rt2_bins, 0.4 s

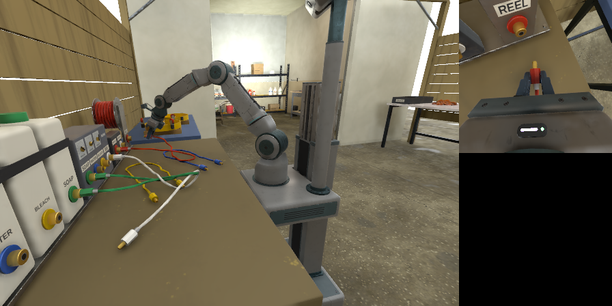R 616 -417 83, 46 -29 -84, -32 -94 14, 21. Base. Camera 410 800 350, -19 -93 -32, -98 21 -3

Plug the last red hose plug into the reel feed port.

0 143 121 126 122 130 177 255 128 128 128
